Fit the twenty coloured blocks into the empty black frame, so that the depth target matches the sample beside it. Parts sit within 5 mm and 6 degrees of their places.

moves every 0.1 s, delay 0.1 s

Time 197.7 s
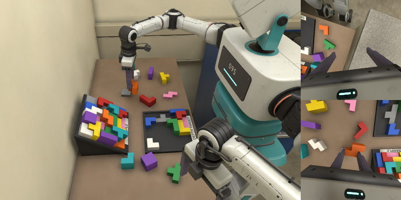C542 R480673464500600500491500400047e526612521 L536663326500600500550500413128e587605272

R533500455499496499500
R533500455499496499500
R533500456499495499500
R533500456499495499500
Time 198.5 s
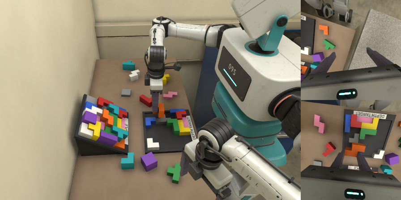C542 R509673424499600501504501400047e510613497 L536663326500600500550500413128e587605272

R517500476499498500500
R511501486
R505501494
R501502498
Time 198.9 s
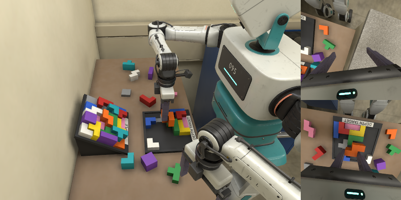C542 R516673415500600500507500400047e508614490 L536663326500600500550500413128e587604272

R500501499500499500500
R500500500
hold
hold
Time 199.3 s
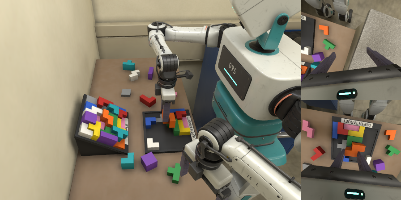C542 R516674415500600500508500400047e508614490 L536663326500600500550500413128e587604272

R499508500
R499516500
R500515500
R500511500
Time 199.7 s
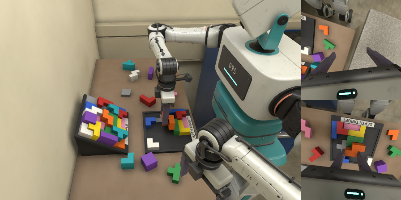C542 R516679415500600500508500400047e508617490 L536663326500600500550500413128e587604272

R500511500
R500514500
R500515500
R500514500
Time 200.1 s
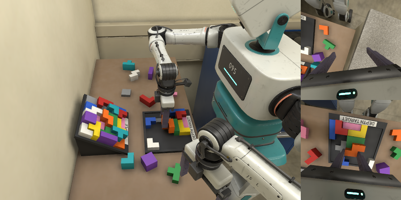C542 R516685415500600500508500400047e509620490 L536663326500600500550500413128e587604272

R500510500
R500505500
hold
hold
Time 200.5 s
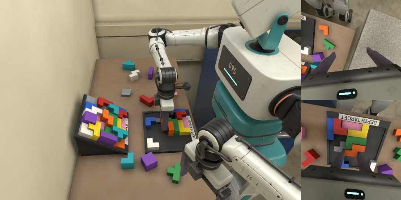C542 R516688415500600500508500400047e509621490 L536663326500600500550500413128e587604272

R500501500500500500515
R500501500500500500509
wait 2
R500500500
hold
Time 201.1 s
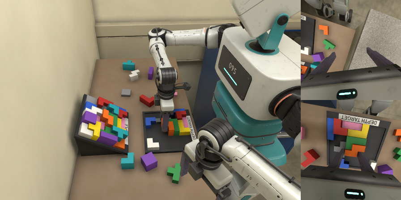C542 R516688415500600500508500400056e509622490 L536663326500600500550500413128e587604272

R500498500
R500490500
R500481500
R499481501500501500500
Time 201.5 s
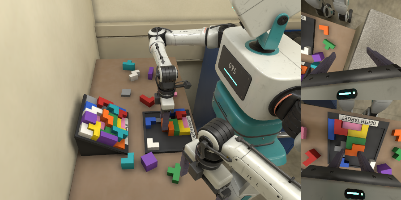C542 R516683415500600500508500400056e509619490 L536663326500600500550500413128e587604272

R498487505500502500500
R494494515500505500500
R491499527500508500500
R487500538500512500500e516495538
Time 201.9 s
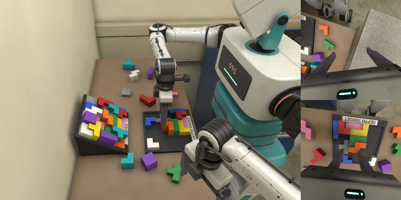C542 R513680422499600500500500400056e511618497 L536663326500600500550500413128e587604272

R484500544500514500503e521494542
R483500546500515499500e525497542
R484500547501515499505e527497539
R483500547501515500500e528494535
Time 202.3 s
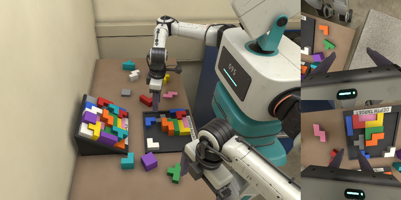C542 R506680442500600499477499403056e522616516 L536663326500600500550500413128e587605272

R483500547501515500507
R483500547501515500500
R483500546501515500500
R484501546500515500500
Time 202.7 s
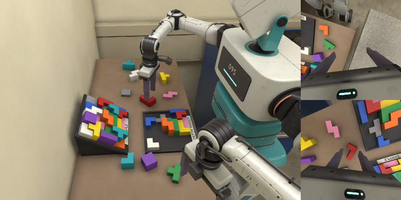C542 R498680463500600500455500411063e535614529 L536663326500600500550500413128e587605272

R484500547500515500500
R483500547501514500500
R482500546501515501500
R483500546501515501500
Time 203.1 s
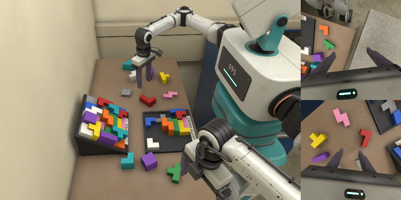C542 R490680484500600500436500423063e545612536 L536663326500600500550500413128e587605272

R483500547501515500500
R483500547500515500500
R483500546500514500500
R485500542501513500500
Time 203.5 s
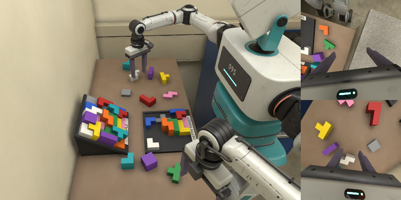C542 R483680505501600499420500440063e550612538 L536663326500600500550500413128e587605272

R488501535501511501500
R491503525501508501500
R495503515501505500500
R497502506
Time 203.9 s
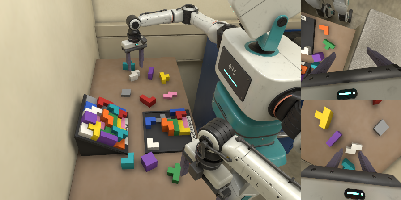C542 R479681517501600500413500451063e551612538 L536663326500600500550500413128e587605272

hold
R500500500
hold
R500501500
R500507500
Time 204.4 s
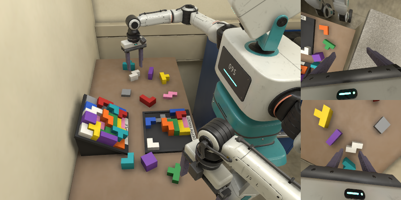C542 R479681517500600500413500451063e550612538 L536663326500600500550500413128e587605272

R500514500
R500519500
R500520500e499500500
R500515499
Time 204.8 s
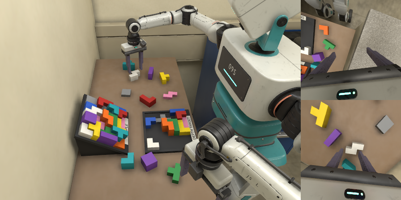C542 R479688517501600500413501451063e550613538 L536663326500600500550500413128e587605272

R500509499
R500505500
hold
hold
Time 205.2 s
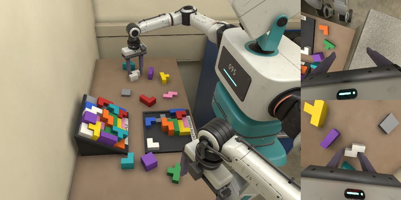C542 R479691517500600500413500451063e550613538 L536663326500600500550500413128e587605272

R500500500500500500476
hold
hold
hold
hold
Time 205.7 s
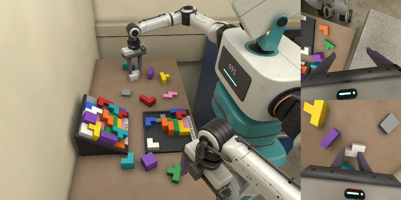C542 R479691517500600500413500451047e550613538 L536663326500600500550500413128e587605272

hold
hold
R500500500500500500490
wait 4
R500488500
R501475497500498500500
R503466489500492500500
R505463479500485500500
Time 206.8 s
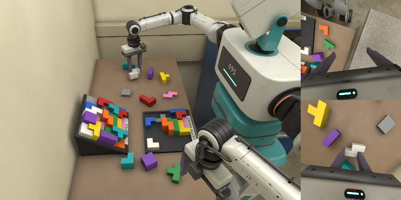C542 R479684516500600500414500448047e551611538 L536663326500600500550500413128e587605272

R507471467500477500500
R508483458500470499500
R509493455500467499500
R510498455499467500500
